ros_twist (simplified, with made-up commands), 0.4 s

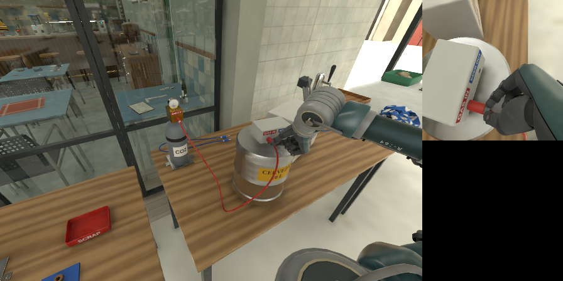R 302 -548 317, 69 9 -72, -40 -78 -48, 0, tips 12 38 124, 16 57 125, 6 43 72, -10 40 64, -21 39 57. Base. Head -44 36. Camera 112 -67 668, 58 -56 -59, -70 -72 0

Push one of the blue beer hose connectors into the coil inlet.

twist: {linear: {x: -0.030, y: -0.015, z: 0.052}, angular: {x: 0.00, y: 0.00, z: 0.00}}
gripper: {position: 0.014}
thumb: {thumb_x: -0.001, thumb_y: -0.021, thumb_z: 0.001}
index: {index_x: -0.003, index_y: 0.020, index_z: 0.002}
middle: {middle_x: 0.000, middle_y: 0.000, middle_z: 0.003}
ring: {ring_x: 0.000, ring_y: 0.000, ring_z: 0.002}
little: {little_x: 0.000, little_y: 0.000, little_z: 0.002}
cmd_vel: {linear: {x: 0.000, y: 0.000}, angular: {z: 0.000}}
head: {pan: 0.00, tilt: 0.00}
